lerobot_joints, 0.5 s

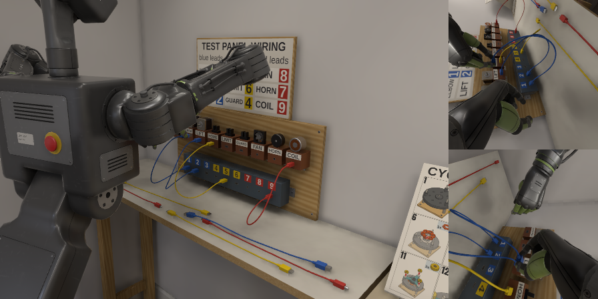R joints 112 24 -113 123 40 -65 42, 488 -27 219, 61 -34 -72, 49 87 1, 3, tips 16 34 124, 16 59 125, 6 45 63, -10 43 56, -22 42 51. L joints 119 46 -142 117 9 -11 37, 518 144 148, 70 2 -71, -3 100 0, 16, tips 15 -25 124, 16 -69 125, 6 -44 74, -10 -40 66, -21 -39 59. Torso joints 410. Base. Camera -578 -670 509, 88 40 -27, 42 -91 1
{"right_j1.pos": 112.2, "right_j2.pos": 24.5, "right_j3.pos": -112.7, "right_j4.pos": 123.0, "right_j5.pos": 39.9, "right_j6.pos": -65.5, "right_j7.pos": 42.3, "right_grip.pos": 3, "right_thumb_x.pos": 15.8, "right_thumb_y.pos": 33.7, "right_thumb_z.pos": 123.8, "right_index_x.pos": 16.3, "right_index_y.pos": 59.2, "right_index_z.pos": 125.3, "right_middle_x.pos": 6.5, "right_middle_y.pos": 44.8, "right_middle_z.pos": 62.7, "right_ring_x.pos": -10.0, "right_ring_y.pos": 43.3, "right_ring_z.pos": 55.6, "right_little_x.pos": -21.8, "right_little_y.pos": 41.7, "right_little_z.pos": 51.0, "left_j1.pos": 119.1, "left_j2.pos": 46.4, "left_j3.pos": -142.0, "left_j4.pos": 116.7, "left_j5.pos": 8.8, "left_j6.pos": -11.3, "left_j7.pos": 36.6, "left_grip.pos": 17, "left_thumb_x.pos": 14.9, "left_thumb_y.pos": -24.8, "left_thumb_z.pos": 124.3, "left_index_x.pos": 15.5, "left_index_y.pos": -68.8, "left_index_z.pos": 125.3, "left_middle_x.pos": 6.2, "left_middle_y.pos": -43.7, "left_middle_z.pos": 74.0, "left_ring_x.pos": -9.8, "left_ring_y.pos": -40.2, "left_ring_z.pos": 66.0, "left_little_x.pos": -21.5, "left_little_y.pos": -39.0, "left_little_z.pos": 59.4, "t1.pos": 410.0, "forward.pos": 0.0, "left.pos": 0.0, "turn_left.pos": 0.0}

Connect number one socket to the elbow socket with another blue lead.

{"right_j1.pos": 108.1, "right_j2.pos": 20.4, "right_j3.pos": -113.8, "right_j4.pos": 109.9, "right_j5.pos": 37.8, "right_j6.pos": -50.2, "right_j7.pos": 34.7, "right_grip.pos": 0, "right_thumb_x.pos": 18.1, "right_thumb_y.pos": 48.8, "right_thumb_z.pos": 118.8, "right_index_x.pos": 18.5, "right_index_y.pos": 44.1, "right_index_z.pos": 119.9, "right_middle_x.pos": 6.4, "right_middle_y.pos": 44.3, "right_middle_z.pos": 63.1, "right_ring_x.pos": -10.3, "right_ring_y.pos": 42.7, "right_ring_z.pos": 55.7, "right_little_x.pos": -21.1, "right_little_y.pos": 40.9, "right_little_z.pos": 51.4, "left_j1.pos": 131.3, "left_j2.pos": 58.7, "left_j3.pos": -146.1, "left_j4.pos": 126.2, "left_j5.pos": 30.2, "left_j6.pos": -27.8, "left_j7.pos": 22.8, "left_grip.pos": 17, "left_thumb_x.pos": 15.6, "left_thumb_y.pos": -24.8, "left_thumb_z.pos": 123.9, "left_index_x.pos": 14.9, "left_index_y.pos": -69.2, "left_index_z.pos": 125.0, "left_middle_x.pos": 6.1, "left_middle_y.pos": -43.3, "left_middle_z.pos": 73.7, "left_ring_x.pos": -9.8, "left_ring_y.pos": -40.1, "left_ring_z.pos": 65.9, "left_little_x.pos": -21.3, "left_little_y.pos": -38.6, "left_little_z.pos": 59.6, "t1.pos": 409.2, "forward.pos": 0.0, "left.pos": -0.1, "turn_left.pos": 0.0}
